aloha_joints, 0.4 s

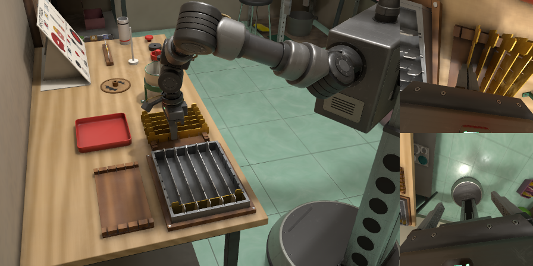R joints 161 8 -124 113 -39 57 -160, 380 -72 333, 0 0 -100, 0 -100 0, 110. L joints -48 131 19 109 -48 14 18, 458 462 26, 0 0 -100, 85 -52 0, 1. Torso joints 599. Camera -356 1223 826, 55 -60 -58, -73 -68 0
[-0.841, 2.294, 0.338, 1.911, -0.831, 0.244, 0.315, 0.01, 2.811, 0.142, -2.167, 1.964, -0.681, 0.993, -2.800, 1.00, 0.599]

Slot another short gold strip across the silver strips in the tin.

[-0.621, 2.243, 0.270, 1.982, -0.938, 0.319, 0.272, 0.00, 2.811, 0.139, -2.165, 1.962, -0.681, 0.994, -2.798, 1.00, 0.599]
